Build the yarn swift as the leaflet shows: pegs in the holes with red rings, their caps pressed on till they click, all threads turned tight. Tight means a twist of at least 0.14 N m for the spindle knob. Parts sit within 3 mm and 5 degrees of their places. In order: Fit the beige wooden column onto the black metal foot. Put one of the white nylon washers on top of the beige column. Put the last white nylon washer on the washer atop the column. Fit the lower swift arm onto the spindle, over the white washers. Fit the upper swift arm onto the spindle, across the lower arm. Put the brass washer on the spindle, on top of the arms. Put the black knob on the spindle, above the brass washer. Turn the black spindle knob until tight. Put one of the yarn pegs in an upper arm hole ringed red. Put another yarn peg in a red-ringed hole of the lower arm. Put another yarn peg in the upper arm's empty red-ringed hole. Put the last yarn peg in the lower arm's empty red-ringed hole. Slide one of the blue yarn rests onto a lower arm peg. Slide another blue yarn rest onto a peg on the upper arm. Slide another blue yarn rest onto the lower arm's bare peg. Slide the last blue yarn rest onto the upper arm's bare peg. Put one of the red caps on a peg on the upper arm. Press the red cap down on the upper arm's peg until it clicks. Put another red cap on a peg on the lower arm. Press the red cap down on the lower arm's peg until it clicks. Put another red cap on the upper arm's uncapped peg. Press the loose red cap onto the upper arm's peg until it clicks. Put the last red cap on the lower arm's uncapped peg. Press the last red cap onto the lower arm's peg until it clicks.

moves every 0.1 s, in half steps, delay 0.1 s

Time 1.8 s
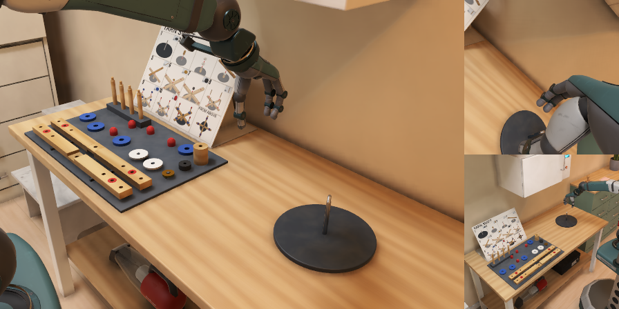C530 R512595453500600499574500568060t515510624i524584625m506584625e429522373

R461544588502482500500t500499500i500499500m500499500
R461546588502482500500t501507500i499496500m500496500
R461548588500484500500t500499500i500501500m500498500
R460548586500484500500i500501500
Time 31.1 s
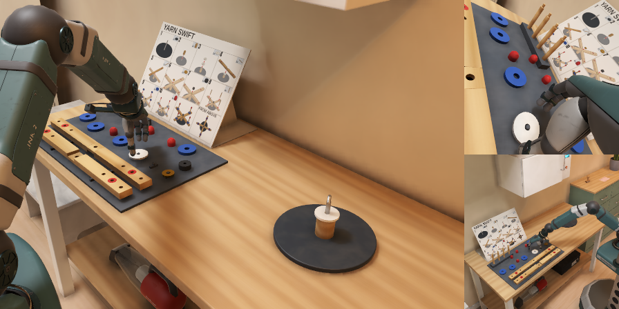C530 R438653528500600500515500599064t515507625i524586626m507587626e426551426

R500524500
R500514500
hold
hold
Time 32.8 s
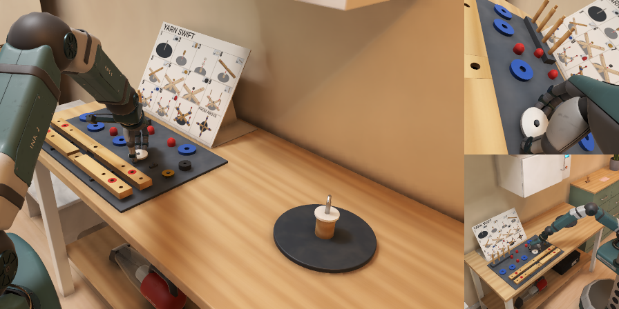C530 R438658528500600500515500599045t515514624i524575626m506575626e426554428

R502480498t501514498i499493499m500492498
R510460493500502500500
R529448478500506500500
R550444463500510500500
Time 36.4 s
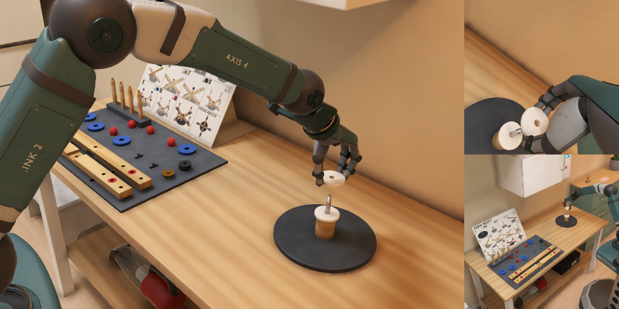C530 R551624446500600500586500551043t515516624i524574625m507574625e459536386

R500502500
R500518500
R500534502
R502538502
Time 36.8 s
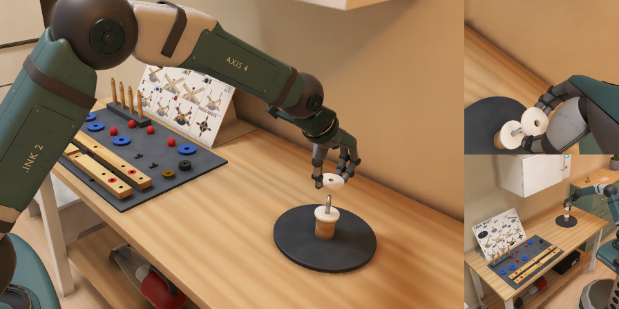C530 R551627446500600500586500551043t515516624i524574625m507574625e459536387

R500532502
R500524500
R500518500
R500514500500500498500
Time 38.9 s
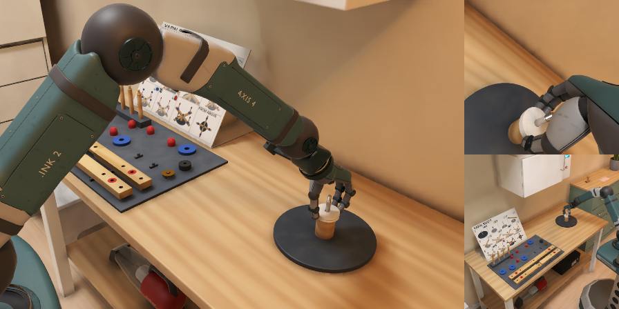C530 R551645446501600500586499551043t515516624i524574625m507574625e466543391

R500500500
Rt500510499i500495499m500494499
Rt500503500i500498500m500498500
Rt500499500i500501500m500501500
Rt500497500i500504500m500503500
Rt500495500i500505500m500505500
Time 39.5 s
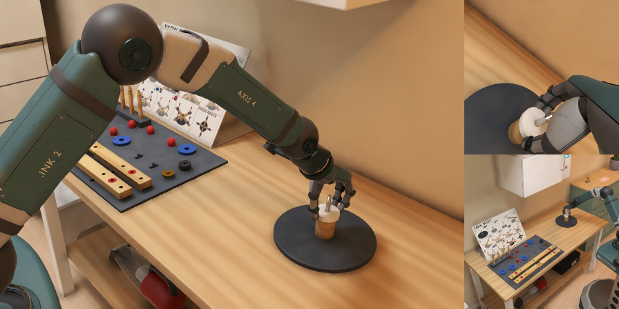C530 R551645446501600500586499551045t515515624i524575626m507575626e466543391

hold
Rt500499500i500504500m500504500
hold
hold
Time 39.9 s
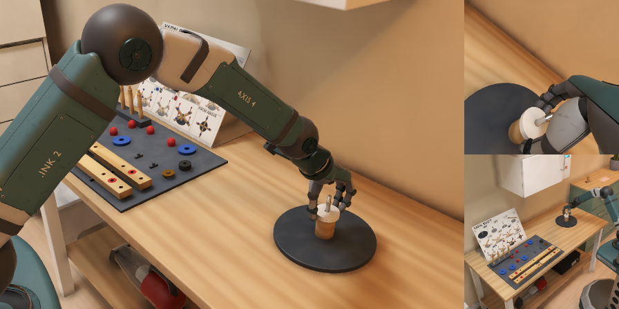C530 R551645446500600500586499551054t515511624i524580625m507580626e466543391

Rt500501500
R500496500
R500478500
R500456500
R500432500
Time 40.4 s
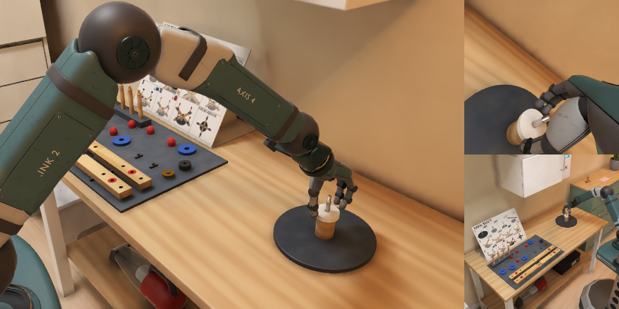C530 R551642446500600500586500551054t515512624i524581625m507581626e465542390

R500416500
R500404500
R500400500
R502400496
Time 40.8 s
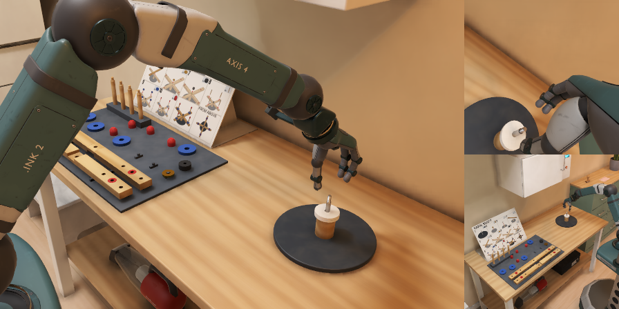C530 R551624446501600500586499551054t515512624i524581625m507581626e460536387

R503404490500502502500
R514416467500506502500
R525430443500510500500
R530448424500514500500
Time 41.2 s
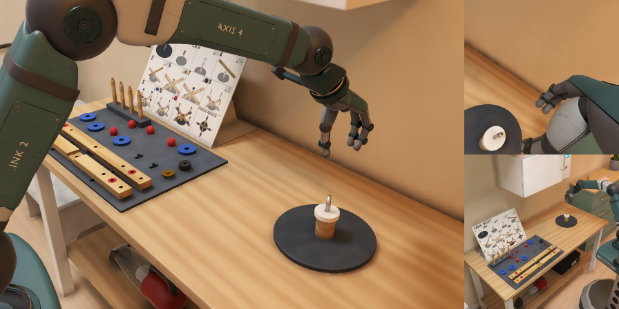C530 R553604442500600500587500549054t515512624i524581625m507581626e455532383

R534462414500516500500
R537478412500516500500
R536494416500516502500
R527520437500512502500
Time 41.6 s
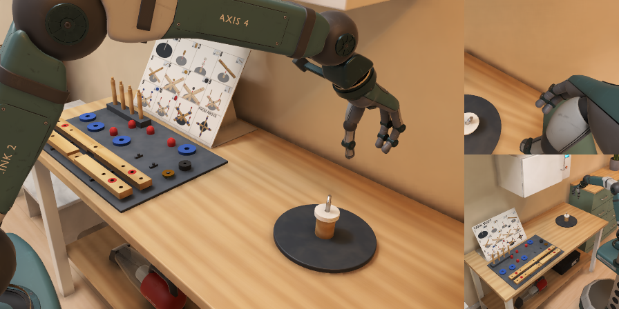C530 R560597424500600500593500538054t515512624i524581625m507581626e454530377

R518538457500508500500
R509528478
hold
R500500498
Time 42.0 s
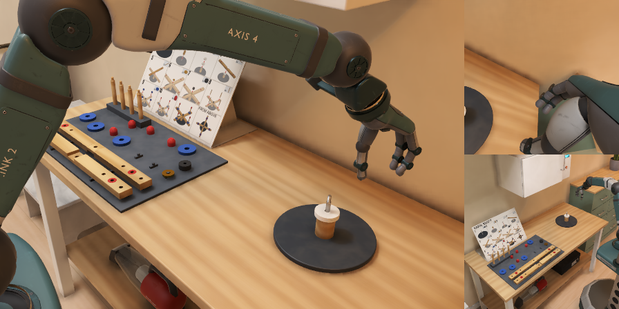C530 R563602417500600500595500533054t515512624i524581625m507581626e456531375

hold
hold
B500500504
B500500510
B500500518
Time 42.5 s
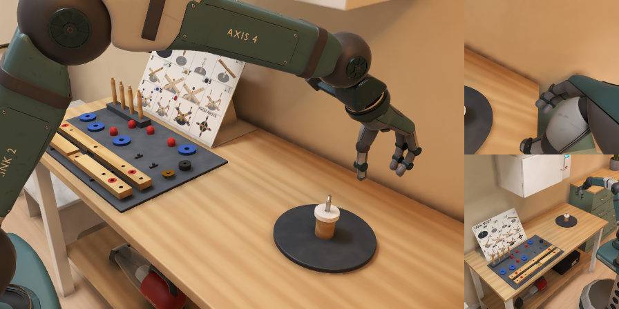C530 R563602417500600500594500533054t515512624i524581625m507581626e456531375

B500500526
B500500534
B500500540
R498500502 B500500546
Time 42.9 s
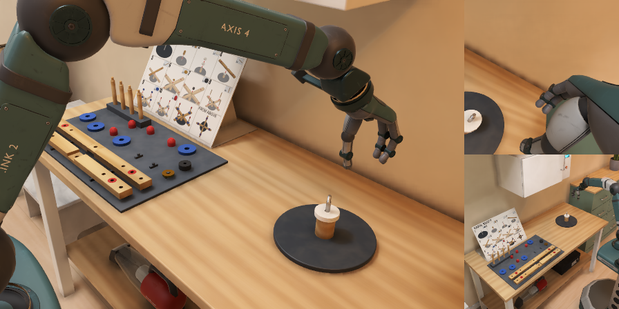C530 R559602426500600500592500539054t515512624i524581625m507581626e454531379

B500500552
B500500558
B500500564
B500500569
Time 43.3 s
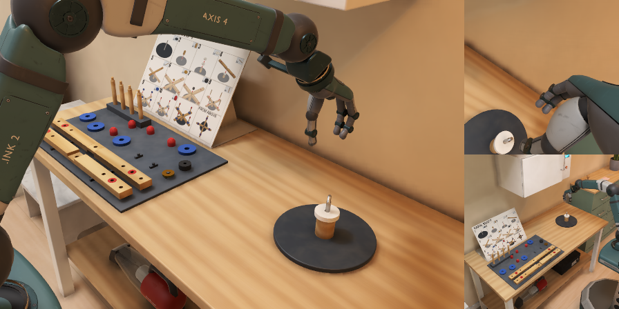C530 R544602452500600500584500554054t515512624i524581625m507581626e449531386

B500500572
B500500575
B500500579
R498500502 B500500581
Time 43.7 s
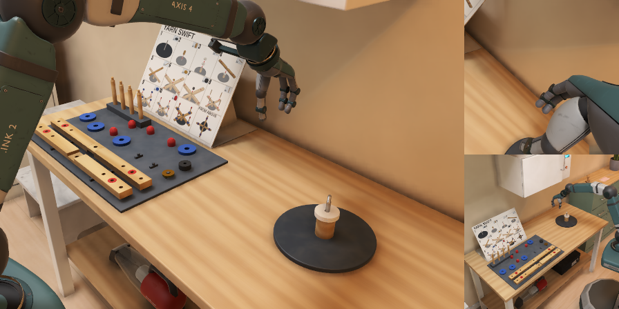C530 R520602480500600500571500571054t515512624i524581625m507581626e441531395

R498500502500498500500 B500500582
B500500584
R500500500500500500500 B500500584
B500500584
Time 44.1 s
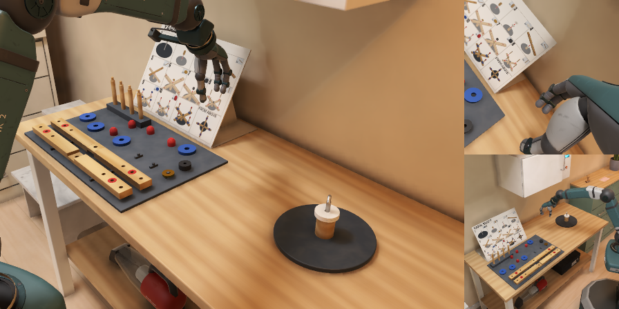C530 R485602505500600500551500586054t515512624i524581625m507581626e429531403

B500500582
B500500581
B500500578
B500500575
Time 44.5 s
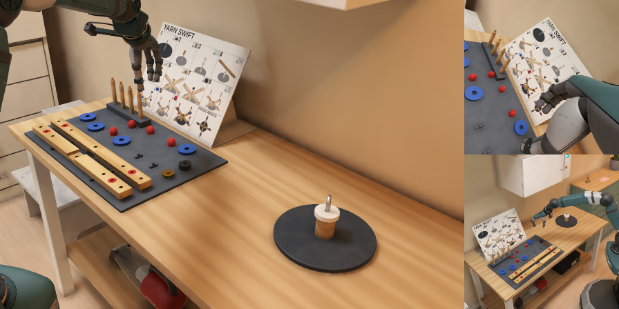C530 R444603520500600500528500596054t515512624i524581625m507581626e416531408

B500500572
R500498498 B500500567
B500500562
B500500556
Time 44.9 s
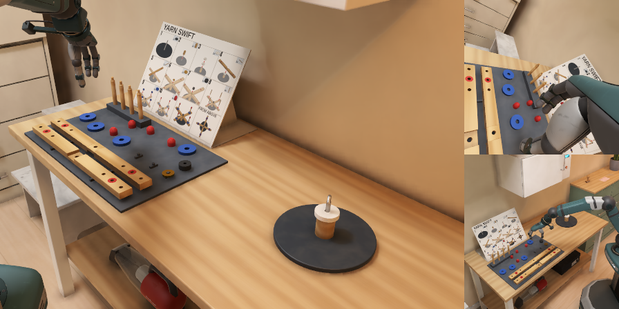C530 R407602525500600500506500600054t515512624i524581625m507581626e404531410

R500500502 B500500550
B500500544
R502500500 B500500537
B500500530
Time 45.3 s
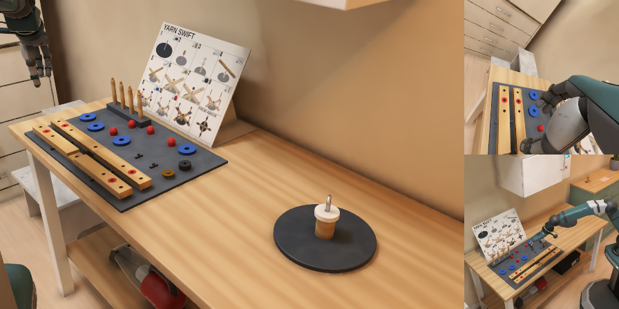C530 R381602524500600500491500600054t515512624i524581625m507581626e395531409

B500500524
B500500516
R502500500 B500500508
hold
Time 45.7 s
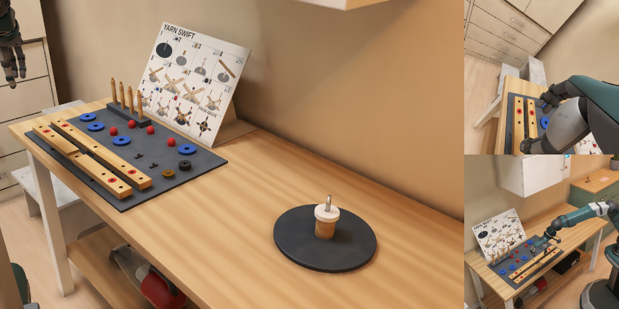C530 R368602521500600500483500599054t515512624i524581625m507581626e391531408

hold
hold
R524514495500504500500t500505500i499495500m500494500
R544528492500510502500
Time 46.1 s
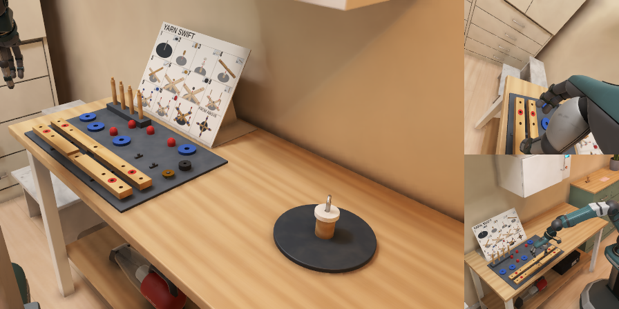C530 R368602521500600500483500599054t515512624i524581625m507581626e391531408

R546532492500518508500t500505500i500495500
R536530494499524512500t500503500i500498500m500498499
R530528496499528516500t501509499i500496500m500496499
R528528497501530518500t500501500i500498500m500499500
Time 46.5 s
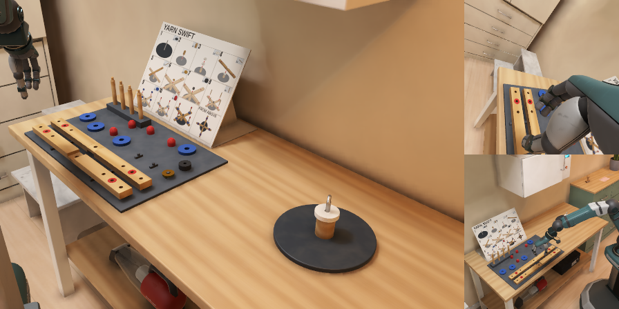C530 R377609519493600500498500600043t515518624i524576625m507575625e393530407

R528528495501530518500i500500499m500501500
R530528492501530518500i500501500
R528528493503528518500
R528528495505528518500
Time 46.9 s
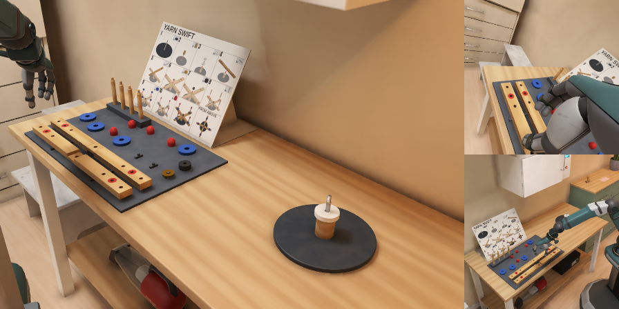C530 R382615518480598504521500598041t515519624i524575625m507575625e395530406

R528530495507528520500
R528530493507528520500
R530530492509528520500
R532532492509526520500
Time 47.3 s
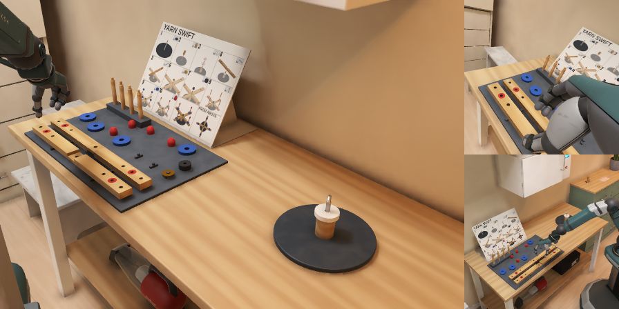C530 R387622517467593515541500591042t515518624i524575625m507575625e397529406

R532534492511526519500
R532534490513526519500
R534538490513526519500
R534540490513524519500
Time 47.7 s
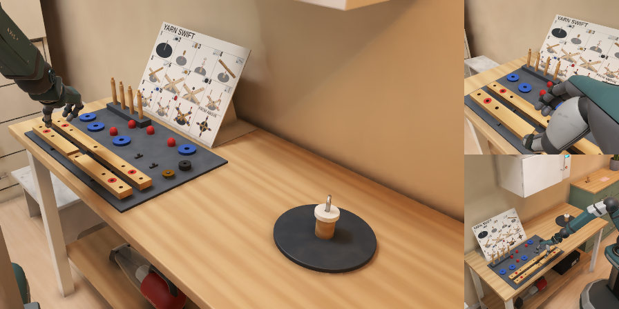C530 R393629516459586530558500581042t515518624i524575625m507575625e398530406

R536544490515522517500
R538546490515520515500
R538552492509516510500
R534552494502510504500
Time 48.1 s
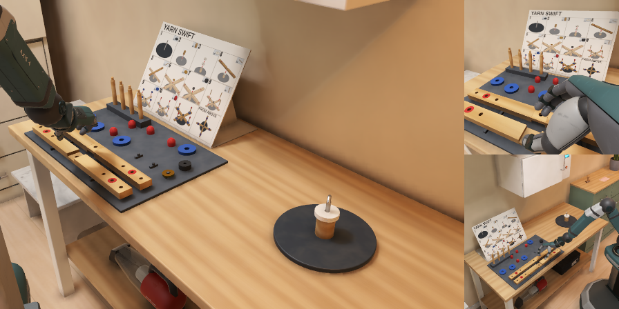C530 R400638515455577545571500571042t515518624i524575625m507575625e401532411

R520534497
hold
R504500498
hold
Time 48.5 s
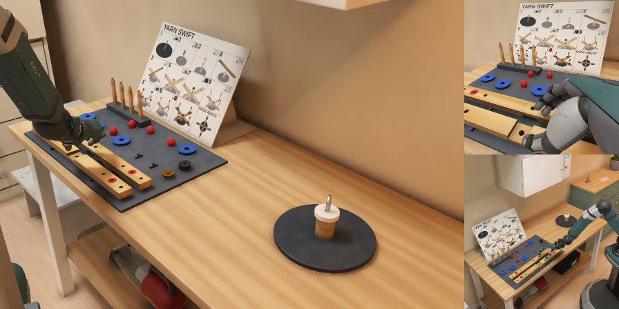C530 R404644514455576547573500569042t515518624i524575625m507575625e403535415

hold
hold
R496522500502500500500t500499500i500501500m500501500
R494542498
R494544498
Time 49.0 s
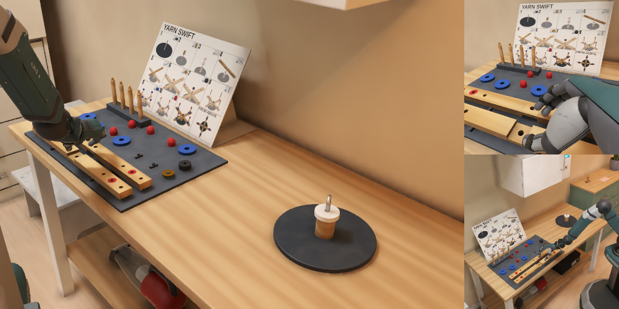C530 R404645514455576547573500569042t515518624i524575625m507575625e403536416

R496530498
R498516498
R496506498500500500500
R494502494
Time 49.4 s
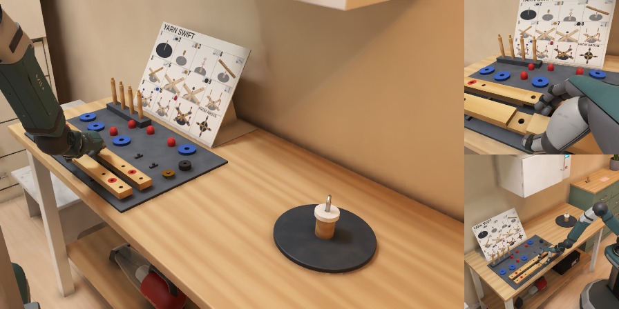C530 R403652514455576548572500569043t515518624i524576625m507576625e403540421

R494500494
R494500494500500500500
Rm499499500
R496500498500500500500m499498500
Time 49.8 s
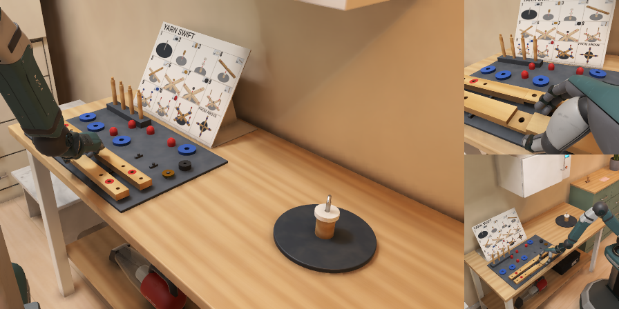C530 R402652513455575547572500569044t515518624i524576625m507577625e402539421

hold
hold
hold
R504508500506506506500t500501500i500499500m500498500
R508516502513510511500
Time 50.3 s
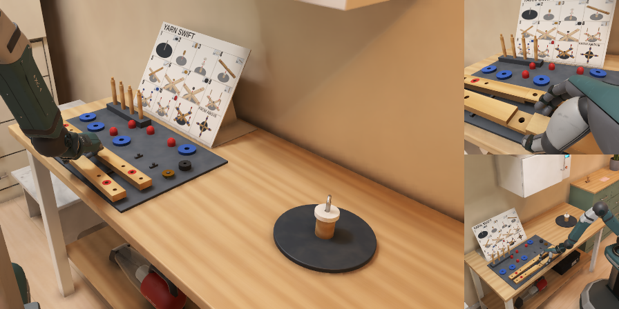C530 R401652512454575547572500569044t515518624i524576625m506577625e402539421

R506522502508508508500
R504522500
R502514500
hold
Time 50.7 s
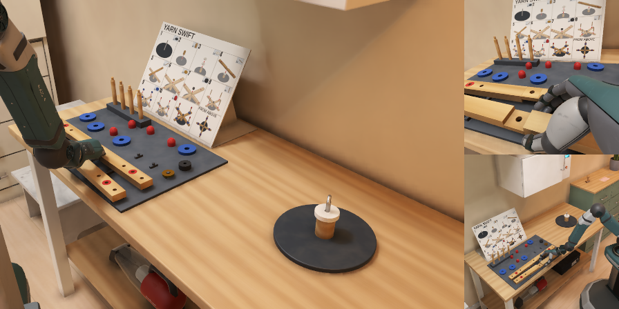C530 R402656513453570554575500566041t515518624i524575625m506574625e403543425

Rm501501500
R500500500
Rt500505500i500495500m500496500
Rm500495500
R500500500t500505500i500495500
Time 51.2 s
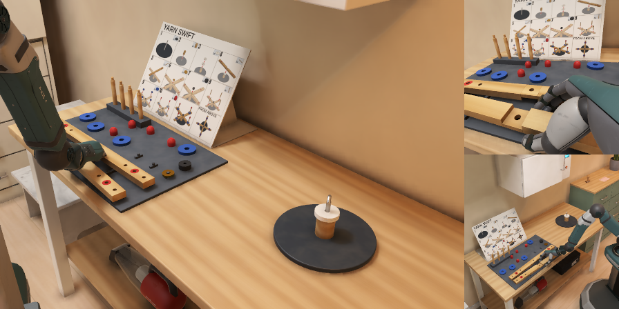C530 R403657513453570554575500566040t515519624i524574625m507574625e403543425

Rt500504500i500501500m500495500
Rt500505499i500497499m500498499
Rt501516496i499491498m499493497
R498500500t502527491i498486496m499488495
Rt503529490i498485496m499486495
R500496500i498485496m500485495
R500480500
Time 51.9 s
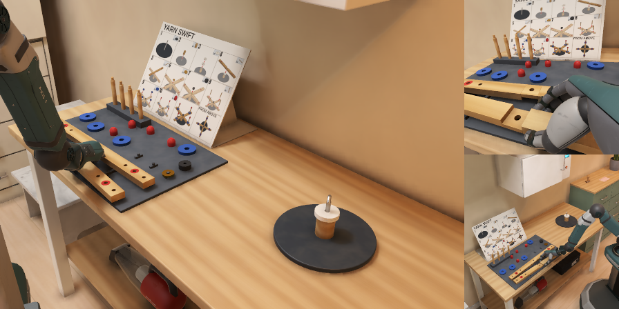C530 R402657513453570554575500566030t515525624i523570625m506570625e403543425

R502458498
R512438493500502500500
R525426487500506500500
R547428474502510502500
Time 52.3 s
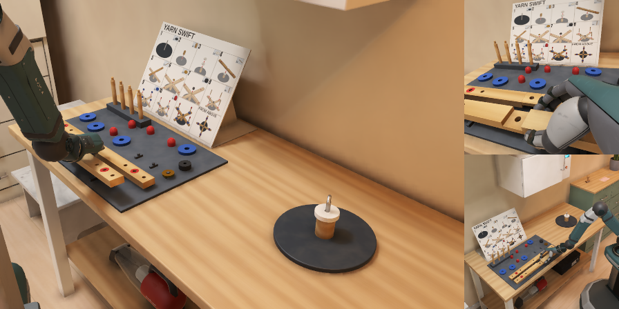C530 R404649512454570554576500565030t515525624i523570625m507570625e403538419

R566438462502514500500
R578450458500518500500
R584458456500520502500
R586462453500520500500
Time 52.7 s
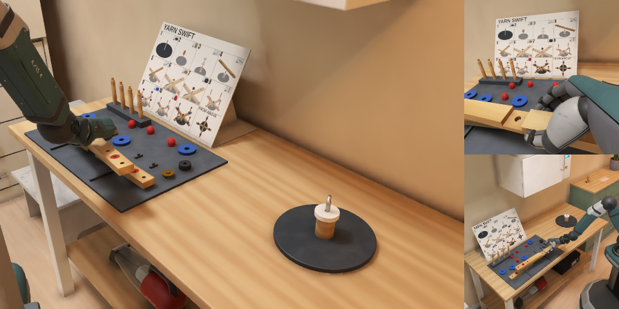C530 R417636505459570559582500557030t515525624i523570625m507570625e406530406

R588464453500520500500
R590462453502522500500
R588464453502522500500
R588464453502522500500
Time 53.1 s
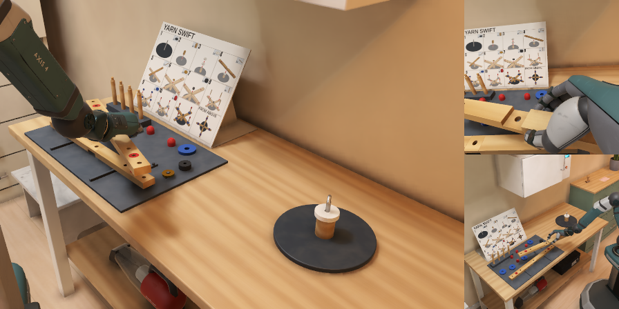C530 R435627495468569565590500544030t515525624i523570625m507570625e408525394

R590462453502522500500
R590462453500522500500
R590462451500522500500
R590462451502524500500
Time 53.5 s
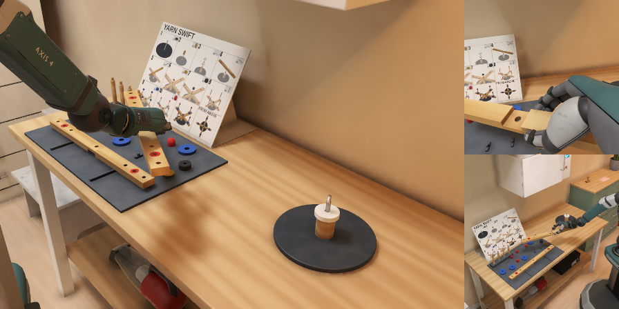C530 R452620487478569569595500531030t515525624i523570625m507570625e408522385

R590464453502524500500
R590464453502522500500
R592464451502522500500
R592466451502522500500
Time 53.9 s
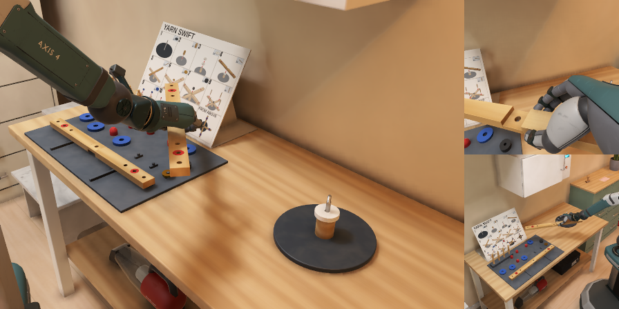C530 R473612476491568573599500513030t515525624i523570625m507570625e408521379

R594470451500522500500
R593476449500522498500
R593478449502522498500
R595482449502522498500
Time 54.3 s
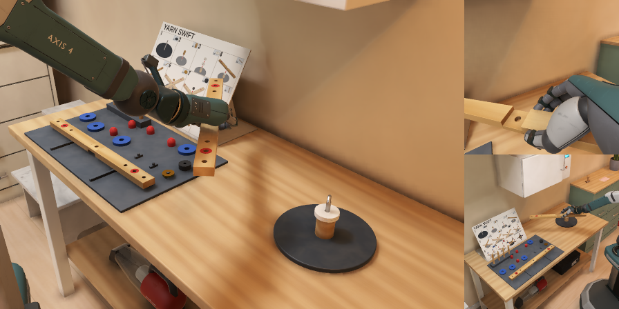C530 R490606467501568574600500499030t515525624i523570625m507570625e409521377

R595486449502520500500
R595490449502520500500
R595494449502520498500
R597498447502518498500
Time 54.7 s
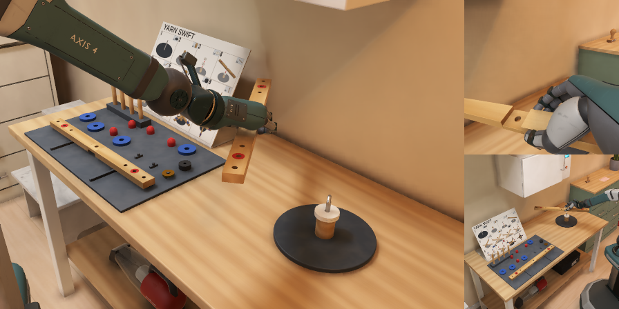C530 R512602456513567573598501482030t515525624i523570625m507570625e415522378

R595500447502518498500
R595502447502518500500
R593506449502516500500
R586522453500514498500
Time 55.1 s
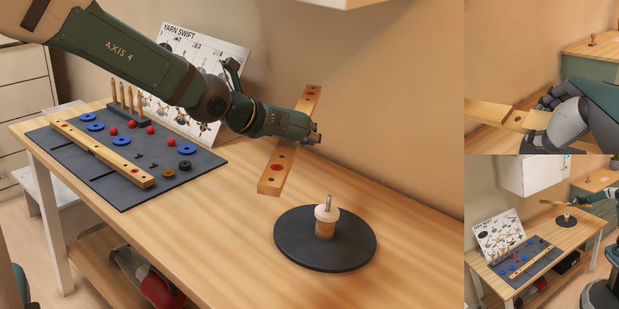C530 R532602445523566572595500469030t515525624i523570625m507570625e424525380

R572544460500512498500
R545568476
R517584489
R502580496
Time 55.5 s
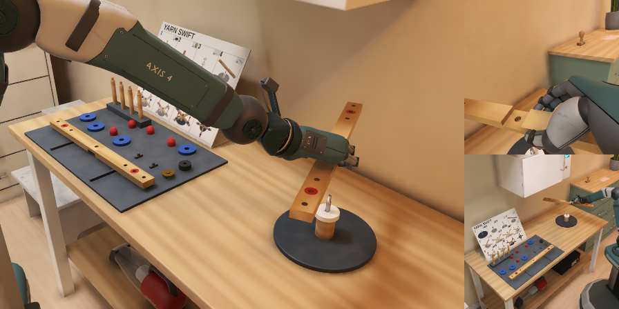C530 R547611438529566569592500462030t515525624i523570625m507570625e436530382

R500564496
R500538498
hold
hold
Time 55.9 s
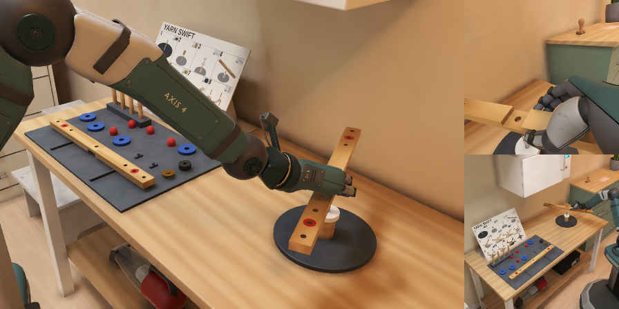C530 R547625437529566569592500461030t515525624i523570625m507570625e443535385

hold
hold
R500512500502502500500
R500526500504502498500
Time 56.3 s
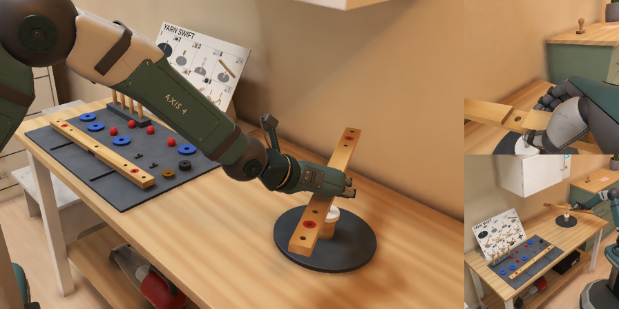C530 R547625437529566569592500461030t515525624i523570625m507570625e443535385

R500530500
R498526500
R498518500
R500516500
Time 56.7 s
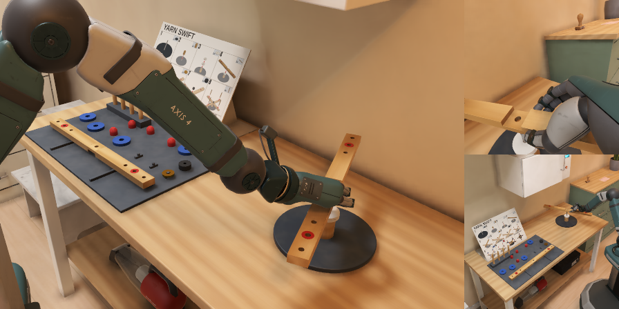C530 R547631437530565570592500461030t515525624i523570625m507570625e446537386

R500516500
R500514500
R498512500
R498514502
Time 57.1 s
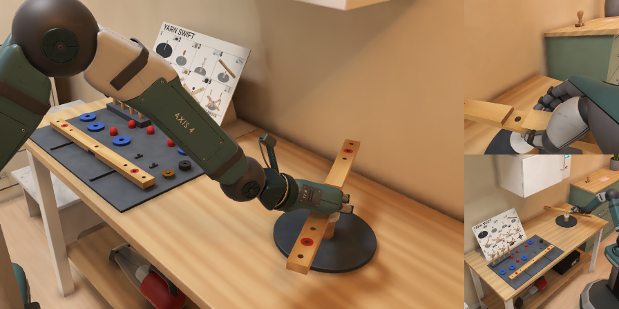C530 R547634437530565570592500460030t515525624i523570625m507570625e448539387

R500514502
R500512500
R500506500
hold
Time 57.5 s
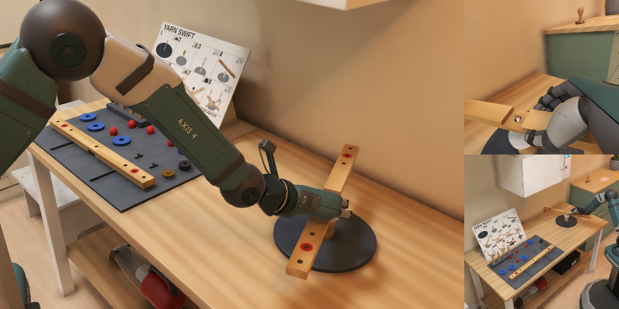C530 R547637437530565570592500461030t515525624i523570625m507570625e449541388

hold
hold
R498510500
R498520500
